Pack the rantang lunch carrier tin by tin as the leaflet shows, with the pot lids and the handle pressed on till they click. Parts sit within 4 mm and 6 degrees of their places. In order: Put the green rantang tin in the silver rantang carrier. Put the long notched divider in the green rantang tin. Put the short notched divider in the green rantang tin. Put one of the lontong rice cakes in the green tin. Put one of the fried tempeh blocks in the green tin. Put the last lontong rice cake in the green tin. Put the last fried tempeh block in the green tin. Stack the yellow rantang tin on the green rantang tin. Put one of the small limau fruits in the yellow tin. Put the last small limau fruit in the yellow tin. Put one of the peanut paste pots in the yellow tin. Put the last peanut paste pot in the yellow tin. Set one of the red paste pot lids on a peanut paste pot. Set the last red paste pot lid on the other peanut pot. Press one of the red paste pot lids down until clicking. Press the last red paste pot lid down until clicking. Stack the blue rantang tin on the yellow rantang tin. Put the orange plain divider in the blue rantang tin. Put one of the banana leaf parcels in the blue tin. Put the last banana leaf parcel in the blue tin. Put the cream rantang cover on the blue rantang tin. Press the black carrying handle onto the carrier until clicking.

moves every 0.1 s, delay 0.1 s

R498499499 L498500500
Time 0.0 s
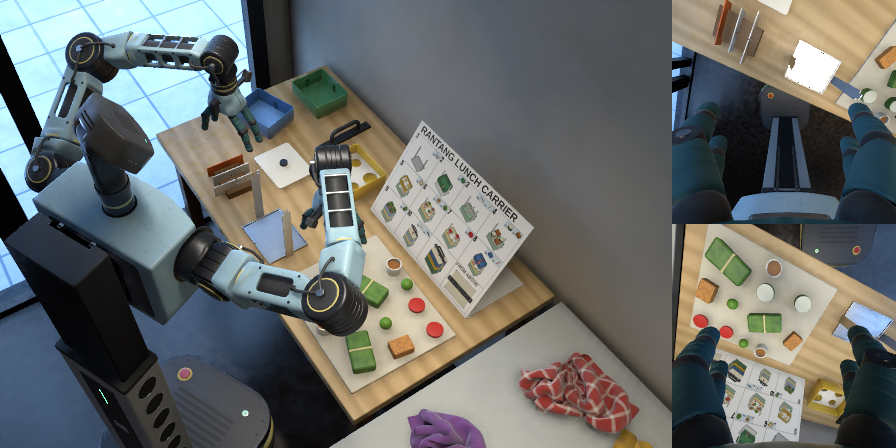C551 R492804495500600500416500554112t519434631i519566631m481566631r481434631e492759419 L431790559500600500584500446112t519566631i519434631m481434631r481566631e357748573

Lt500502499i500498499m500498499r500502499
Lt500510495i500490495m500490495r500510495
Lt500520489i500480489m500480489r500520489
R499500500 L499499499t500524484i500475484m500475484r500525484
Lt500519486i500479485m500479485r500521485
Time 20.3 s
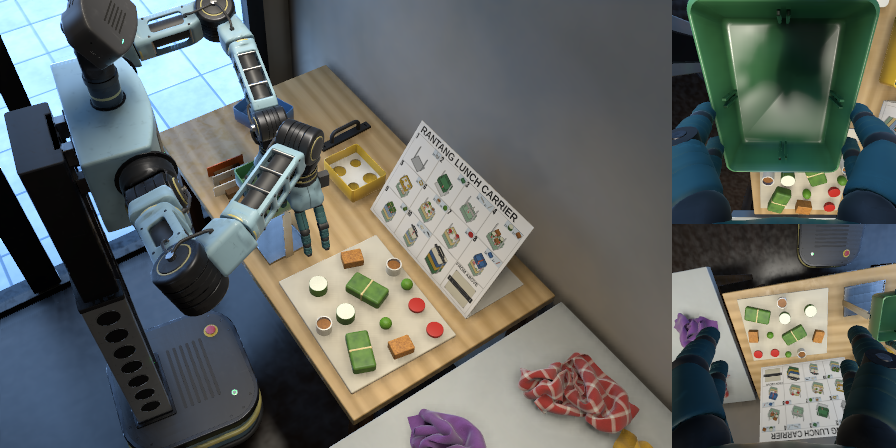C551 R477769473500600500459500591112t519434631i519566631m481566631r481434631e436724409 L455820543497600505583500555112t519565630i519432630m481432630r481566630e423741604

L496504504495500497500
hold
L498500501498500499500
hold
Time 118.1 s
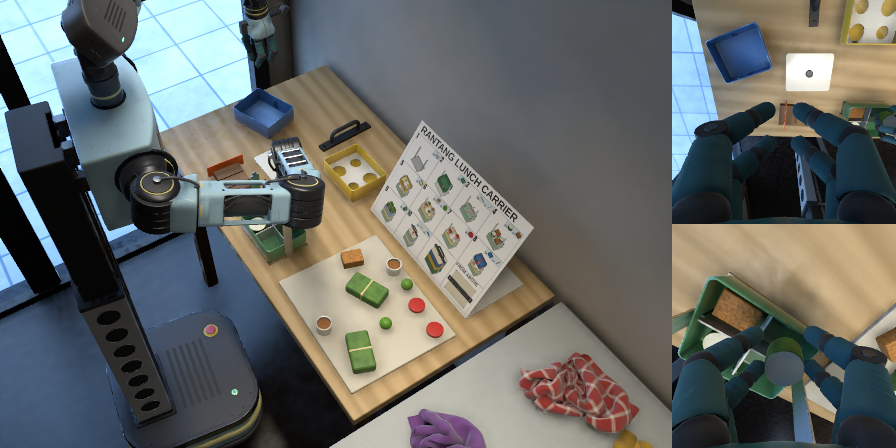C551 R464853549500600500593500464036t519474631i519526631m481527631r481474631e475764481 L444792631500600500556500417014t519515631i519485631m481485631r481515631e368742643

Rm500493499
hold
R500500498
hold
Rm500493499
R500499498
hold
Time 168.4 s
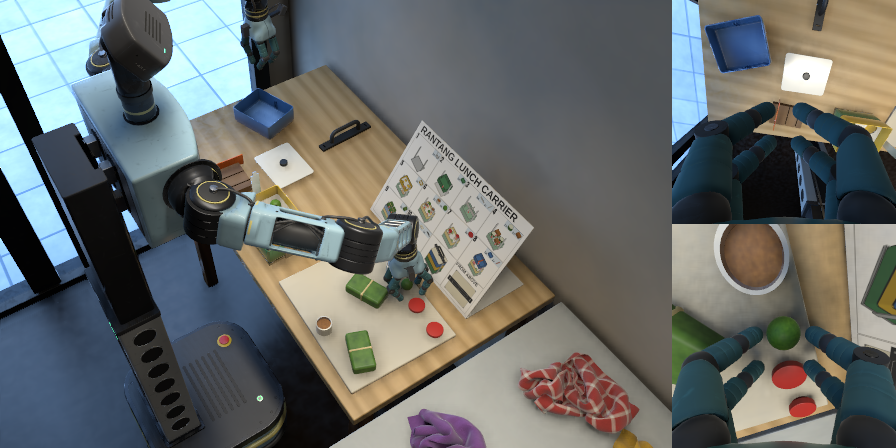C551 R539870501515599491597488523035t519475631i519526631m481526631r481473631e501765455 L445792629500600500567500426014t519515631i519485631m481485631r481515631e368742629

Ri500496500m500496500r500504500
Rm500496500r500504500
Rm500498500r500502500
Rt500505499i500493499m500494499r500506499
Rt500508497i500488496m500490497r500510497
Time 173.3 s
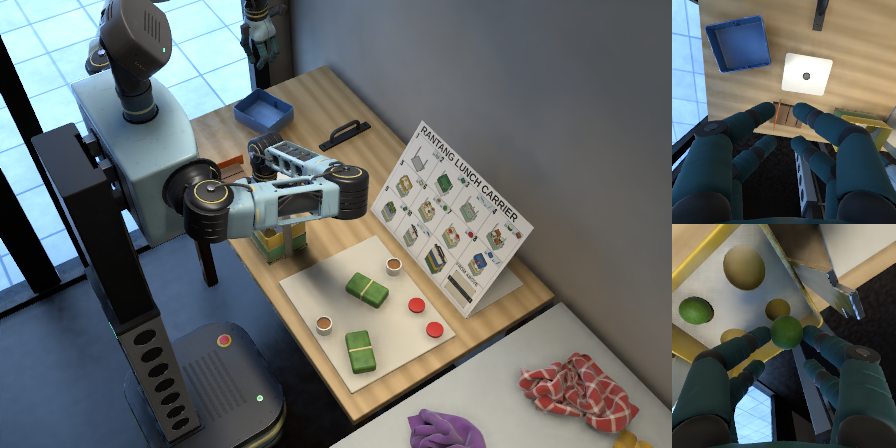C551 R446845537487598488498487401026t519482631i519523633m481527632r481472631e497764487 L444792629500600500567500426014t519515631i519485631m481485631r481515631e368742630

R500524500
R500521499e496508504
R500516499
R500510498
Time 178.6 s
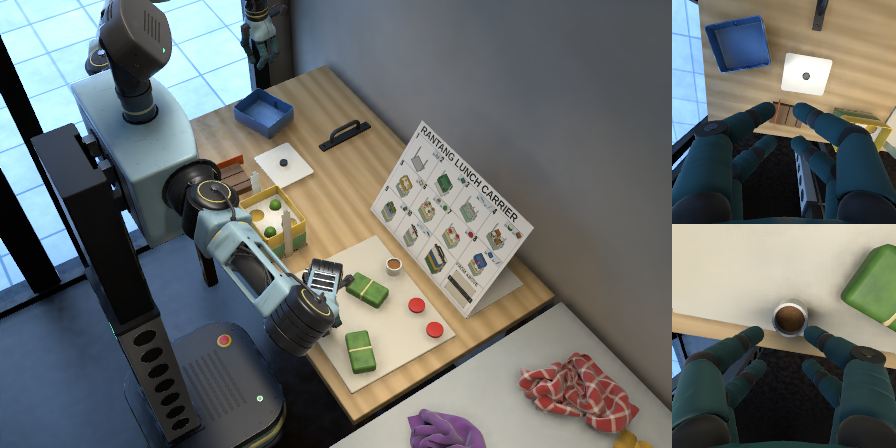C551 R482859472490599512562516423038t519473631i519527632m481527632r481473631e477754408 L445792629500600500567500426014t519515631i519485631m481485631r481515631e368742630

R500520500
R500520500i500504499
R500518499
R499514499
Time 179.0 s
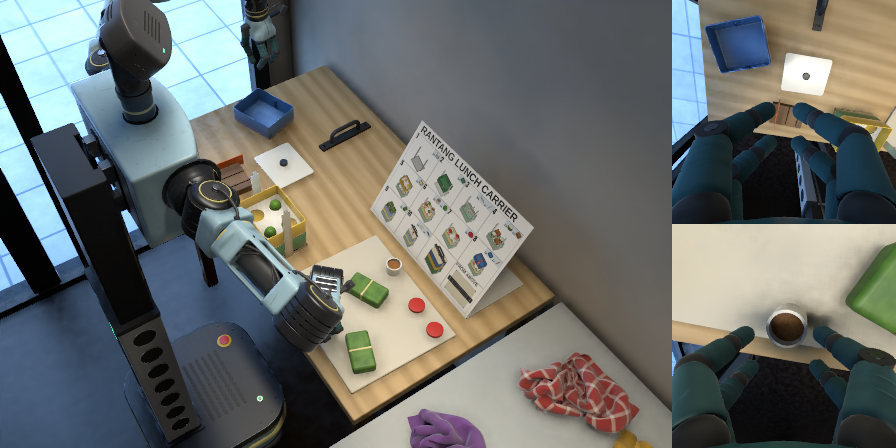C551 R482866472490599512562516423053t519466631i519534631m481534631r481466631e481757412 L445792629500600500567500426014t519515631i519485631m481485631r481515631e368742630

R499508499
hold
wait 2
Rt500505500i500495500m500495500r500505500
hold
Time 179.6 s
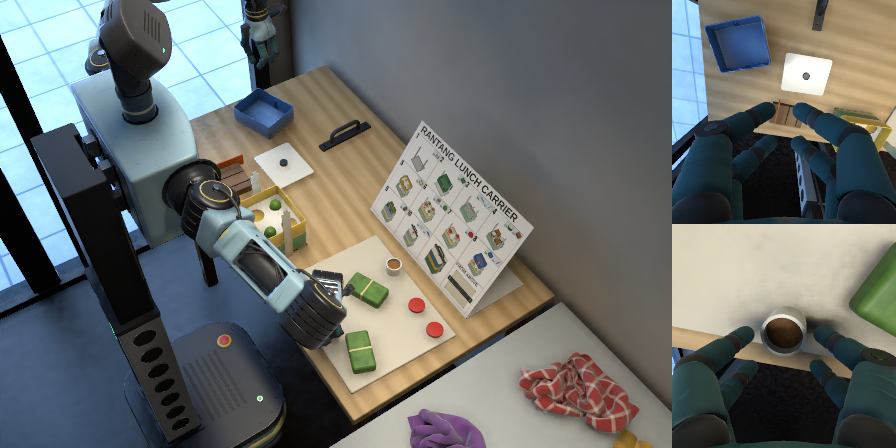C551 R482868472490599512562516423053t519466631i519535631m481534631r481465631e482758413 L445792629500600500567500426014t519515631i519485631m481485631r481515631e368742630

Rt500505500i500495500m500495500r500505500
Rt500505500i500495500m500494500r500506500
Rt500505500i500495500r500506500
Rt500502499i500498499m500498499r500502499
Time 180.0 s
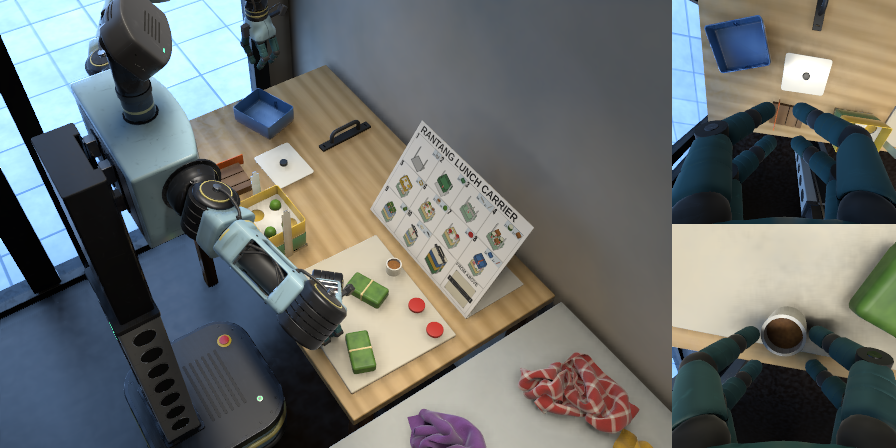C551 R482868472490599512562516423041t519472631i519529631m481528632r481471632e482758413 L445792629500600500567500426014t519515631i519485631m481485631r481515631e368742630

Rt500505499i500493499m500492498r500508498
Rt500508498i500488497m500488497r500511497
Rt500509498i500486497m500486497r500513497
hold
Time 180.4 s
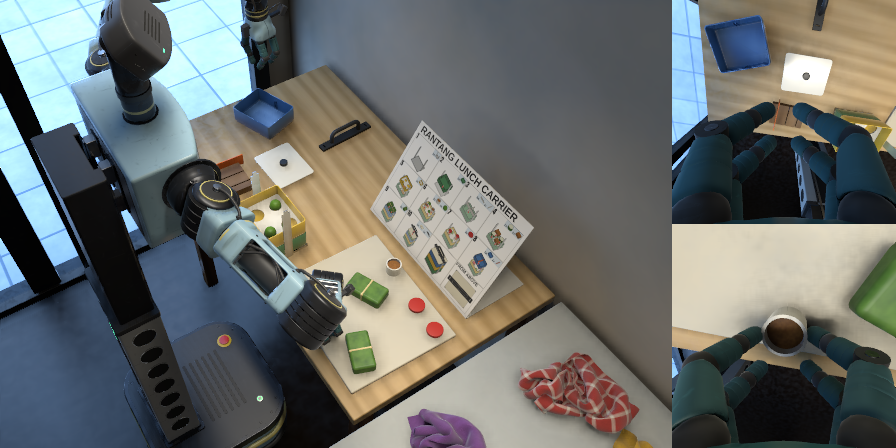C551 R482868472490599512562516423036t519475631i519527631m481519630r481480630e482758413 L445792629500600500567500426014t519515631i519485631m481485631r481515631e368742630

R498493501m500496499r500504499
R498481502t500506499i500491498m500502500r500498500
R493468510500498500500t500504500i500493499m500505502r500495502
R485461523500495500500t500503500i500494499m500506502r500494502
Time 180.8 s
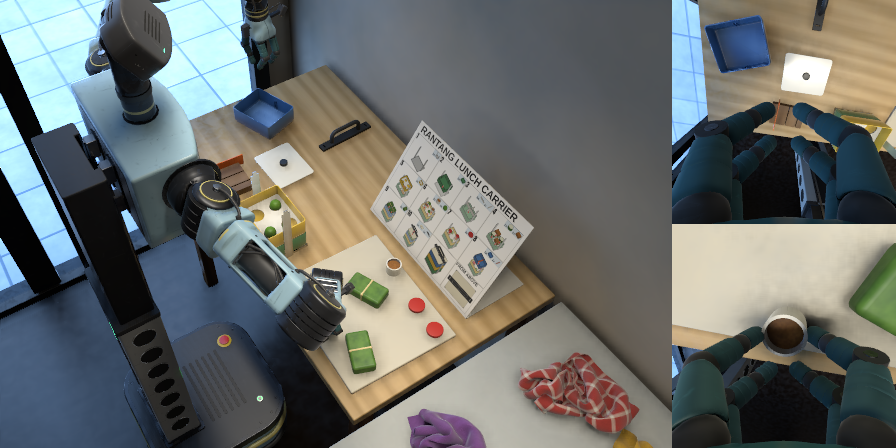C551 R482865472490599512562516423036t519475631i519527631m481514628r481485628e480756411 L445792629500600500567500426014t519515631i519485631m481485631r481515631e368742630

R476462537500493500500i500495500m500506502r500495502
R471467547500491500500t500503499i500496499r500496501
R468473552500490500500t500502499m500504500
R466476554500489500500i500496499r500497500
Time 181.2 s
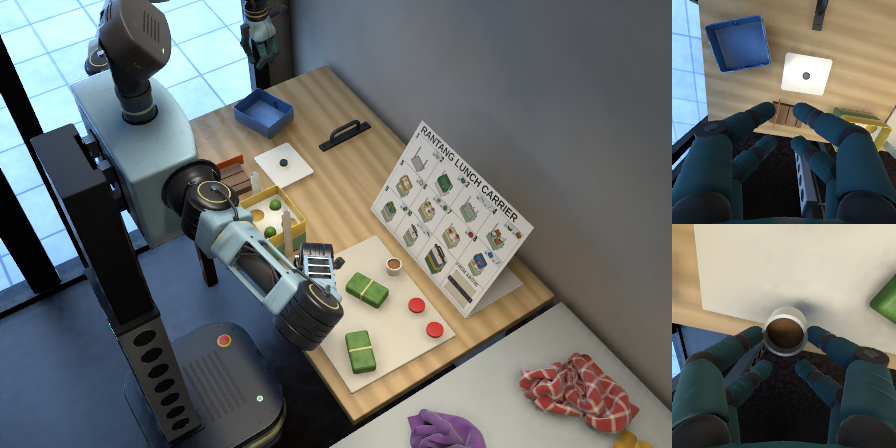C551 R474852485490599511568515428037t519475631i519528631m481520630r481479630e485757416 L444791628500600500567500426014t519515631i519485631m481485631r481515631e368742630

R464478554500489501500m500502500
R463479553500489501500t500502500
R462478552501490500500t500504500i500492499m500497500r500503500
R460476550501491500500t500507499i500488498m500493499r500507499e524511567
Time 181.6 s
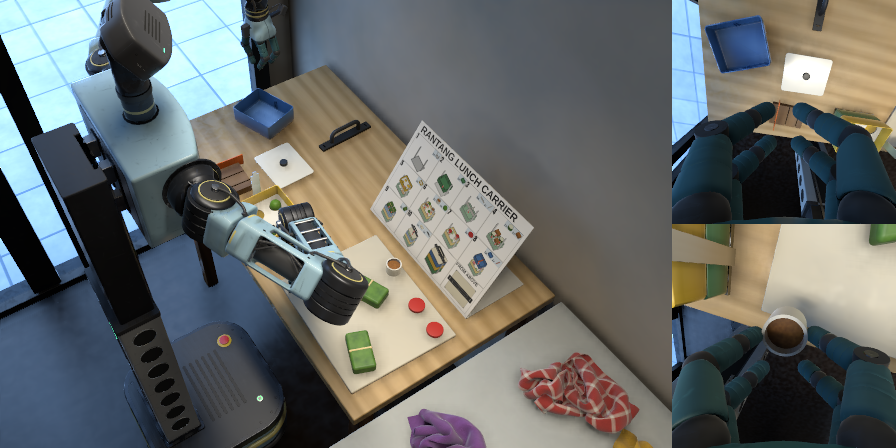C551 R463845503488599509577515437037t519474631i519527631m481522630r481477630e496763435 L445792629500600500567500426014t519515631i519485631m481485631r481515631e368742630

R459475548501492500500m500493498r500507498e519508570
R459474547501492501500t500506499i500491498m500497499r500503499
R462476549501491501500t500504499i500493498m500501500r500499500
R467479553501489501500i500495499m500504501r500496501
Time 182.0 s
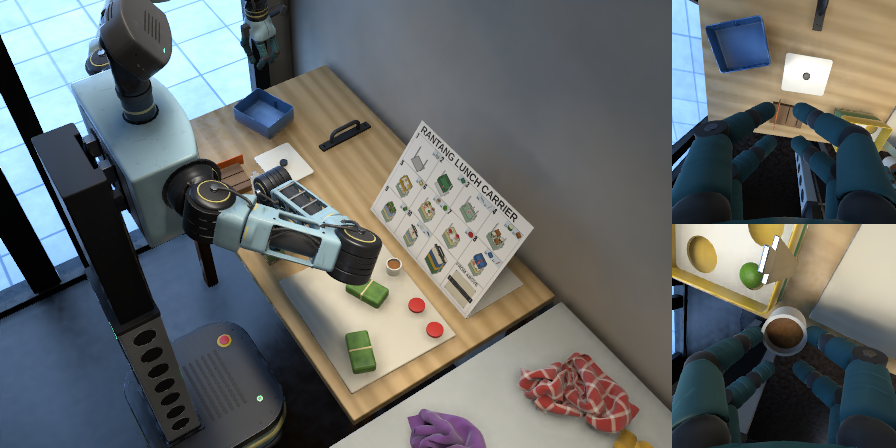C551 R449837520487599508582515445036t519475631i519526631m481516629r481483629e501766459 L445792629500600500567500426014t519515631i519485631m481485631r481515631e368742630

R473488557500487500500t500503499m500504501r500496501
R480499560501486500500t500502499i500496499m500504501r500496501
R487512553501487500500t500502500m500503501r500497501
R493526537501491500500i500496499
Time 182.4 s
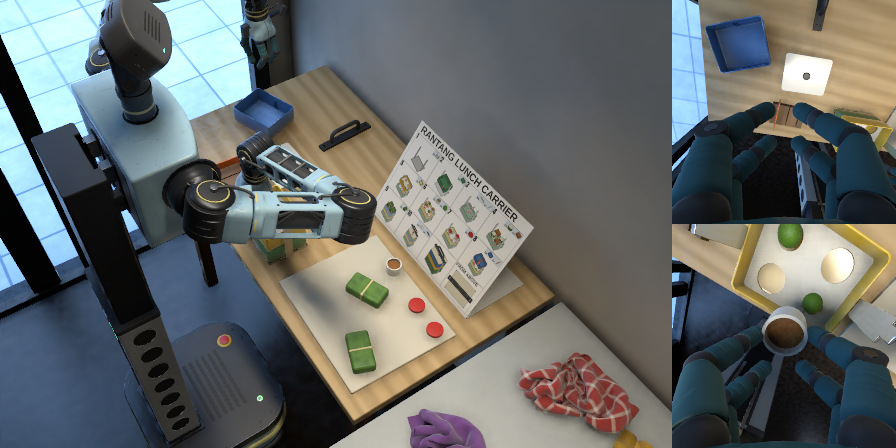C551 R440833540486599506590515458037t519474631i519527631m481520630r481479630e497768482 L444792629500600500567500426014t519515631i519485631m481485631r481515631e368742630

R497528519501495500500t500502500i500497499m500502500r500498500
R500520506
hold
hold
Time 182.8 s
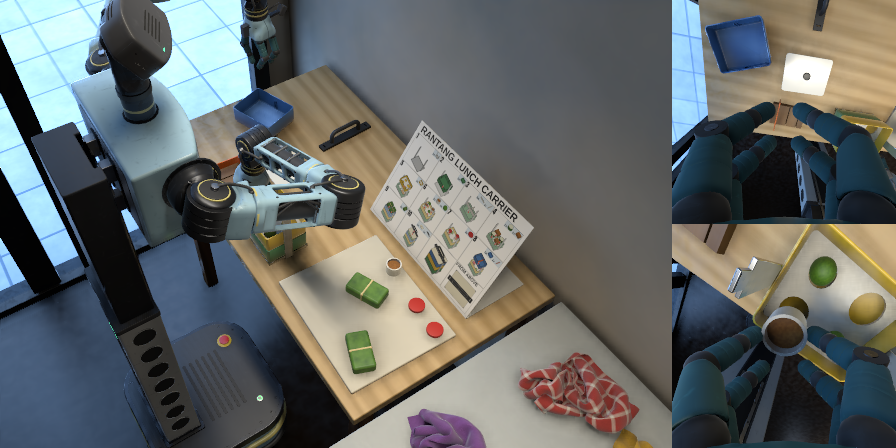C551 R439841547486599505592515464037t519474631i519527631m481522630r481477630e495771487 L444792629500600500567500426014t519515631i519485631m481485631r481515631e368742630

R500500498501500500500
R500500499
Ri500496499
R500501499m500499500r500501500
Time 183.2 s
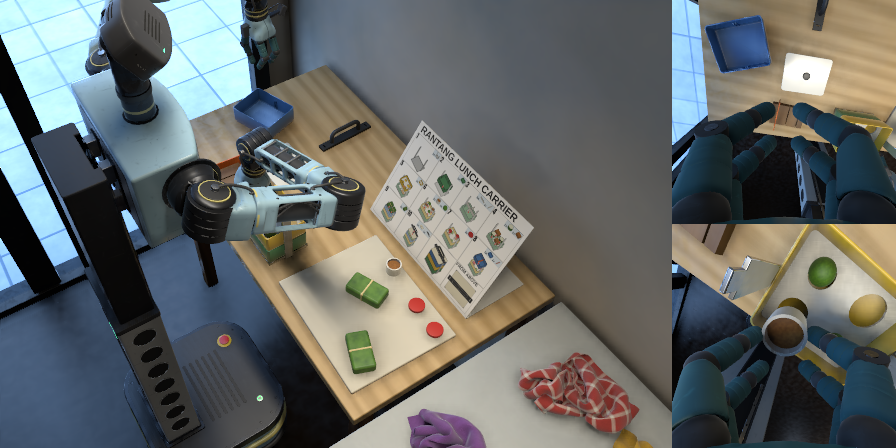C551 R439842547486599505592515464037t519474631i519527631m481522630r481477630e495771487 L444792629500600500567500426014t519515631i519485631m481485631r481515631e368742630

R500506498t500503499
R500513498
R500518498
R500520498
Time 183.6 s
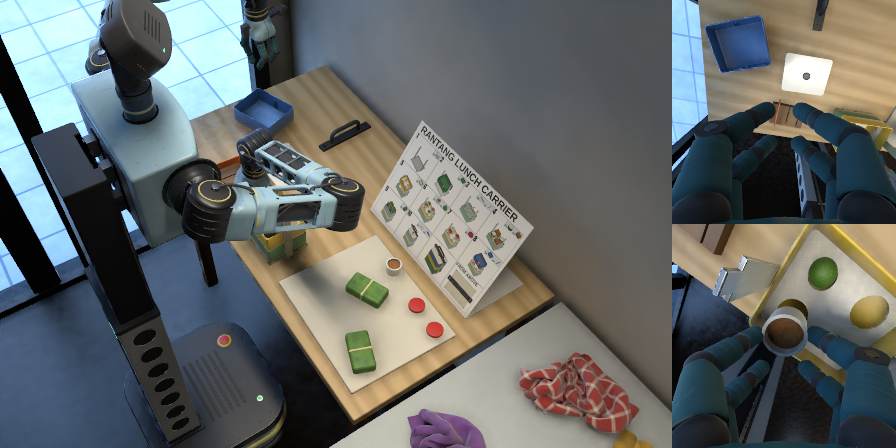C551 R439844547486599506592515464037t519475631i519528631m481522630r481478630e494773487 L444792629500600500567500426014t519515631i519485631m481485631r481515631e368742630

R500520498i500495499
R500519499i500494499m500499500r500501500
R499516498
R499513499
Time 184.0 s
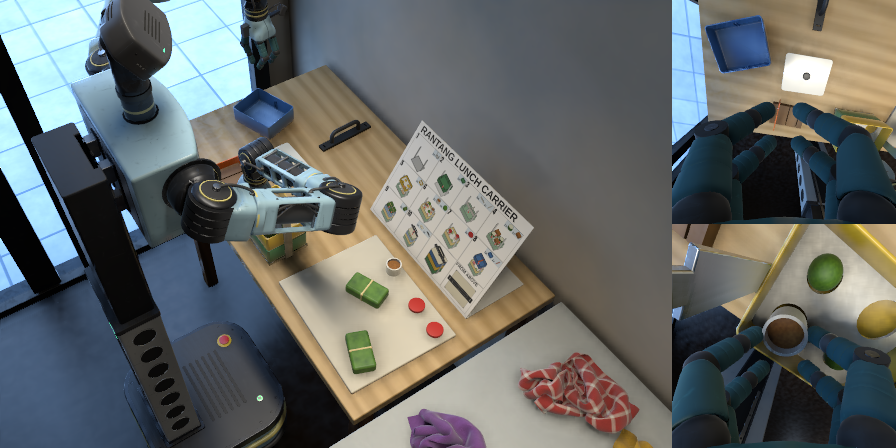C551 R439851547485599505592515464037t519475631i519527631m481521630r481478630e493776487 L444792629500600500567500426014t519515631i519485631m481485631r481515631e368742630

hold
Ri500495499
Rt500502500i500496500m500501501r500499501
R500500498
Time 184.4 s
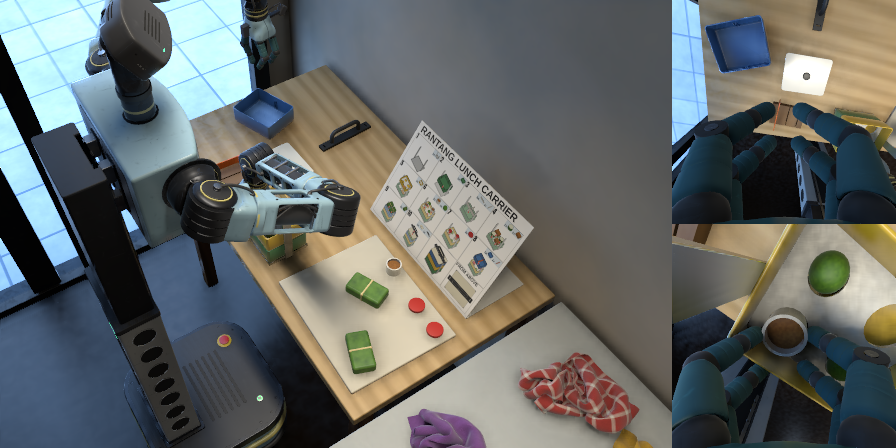C551 R439854547486599506592515464037t519474631i519527631m481522631r481478631e492777487 L444792629500600500567500426014t519515631i519485631m481485631r481515631e368742630

hold
Ri500497499m500501500r500499500
hold
Rt500502500
R500499498m500501500r500499500
hold
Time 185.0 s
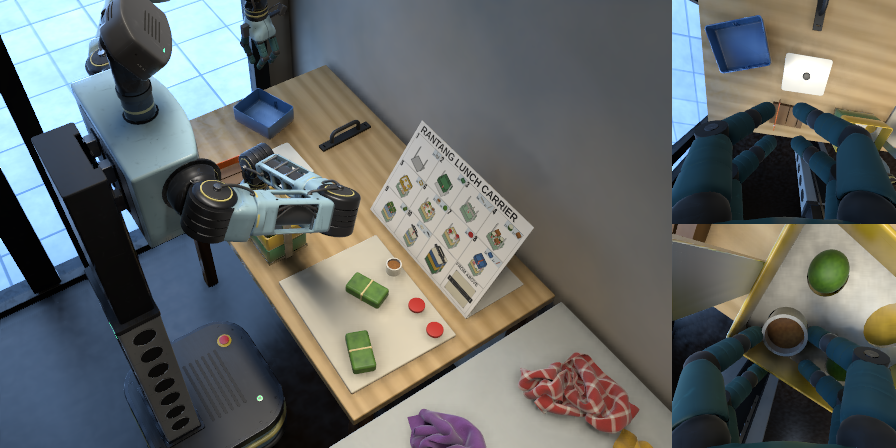C551 R439854547486599506592515464037t519474631i519528631m481522631r481477631e492777487 L444792629500600500567500426014t519515631i519485631m481485631r481515631e368742630

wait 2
Rt500501500i500498500
Ri500499500
Rt500499500i500501500m500501500r500499500
Rt500497500i500503500m500503500r500497500
Rt500495500i500505500m500505500r500495500
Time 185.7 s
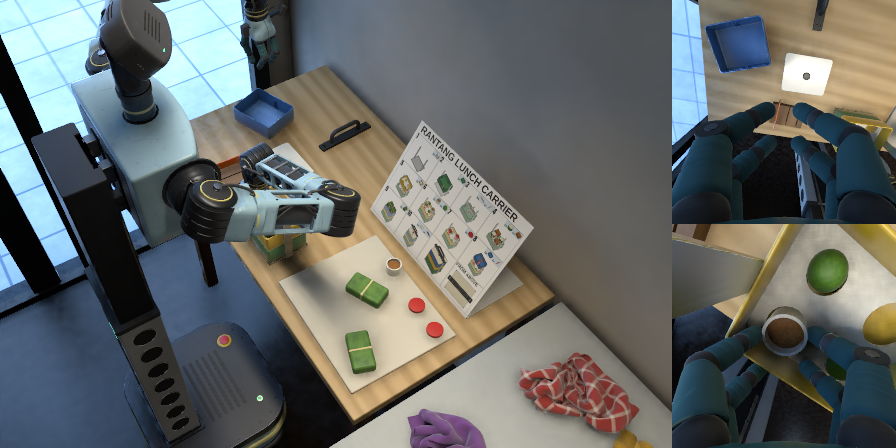C551 R439854547486599506592515464039t519474632i519529631m481523631r481476631e492777486 L444792629500600500567500426014t519515631i519485631m481485631r481515631e368742630

Ri500503500m500506500r500494500
Ri500500499m500505500
Ri500499500
Rt500500499
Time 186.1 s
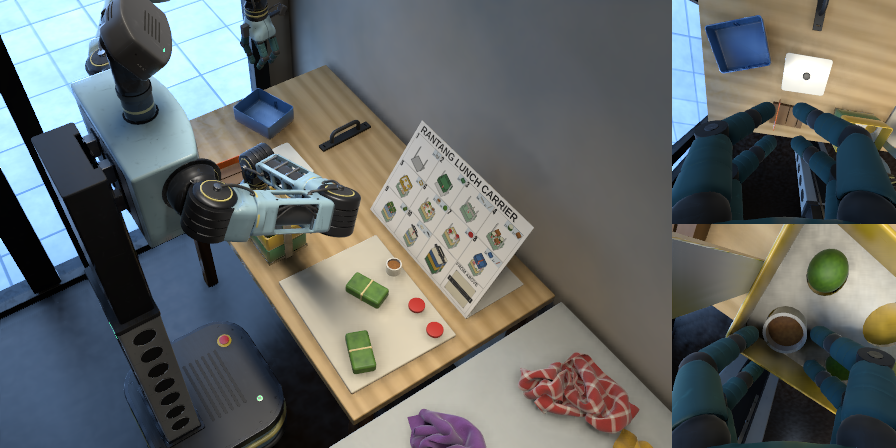C551 R439854547486599506592515464045t519469631i519531631m481529631r481470631e492777486 L444792629500600500567500426014t519515631i519485631m481485631r481515631e368742630

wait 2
R500489498
R502477499
R510466500500499500500
R521464502
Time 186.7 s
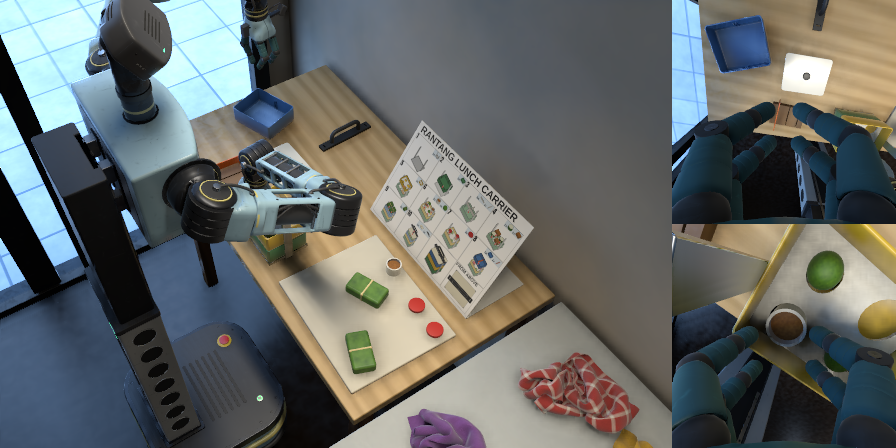C551 R440848547486599506592516465045t519470631i519531631m481530631r481470631e494774486 L444792629500600500567500426014t519515631i519485631m481485631r481515631e368742630

R538470505500501500500
R551478508500506500500
R562490504500517500500
R565499496500526500500
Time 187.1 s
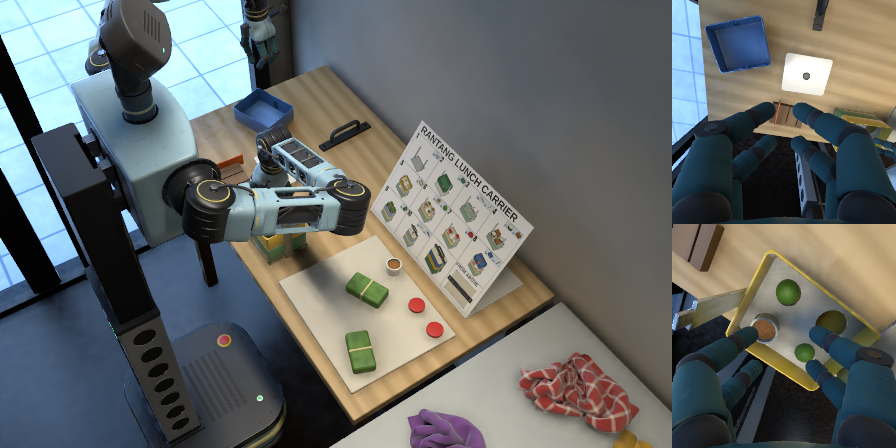C551 R456839550486599507590516459045t519470631i519531631m481530631r481470631e498768480 L444792629500600500567500426014t519515631i519485631m481485631r481515631e368742630

R563507486500534500500
R559511481500538500500
R555514477500540499500
R553515476500540499500
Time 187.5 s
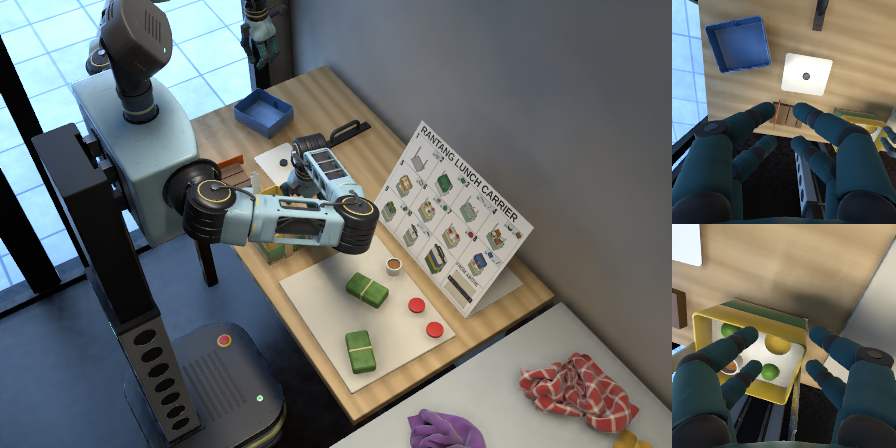C551 R477842545489599512564516425045t519470631i519531631m481530631r481470631e501768466 L445792629500600500567500426014t519515631i519485631m481485631r481515631e368742630

R552516475500540499500e500500469
R551516475500539500500e499499473
R551516475500539500500
R550516474500539499500
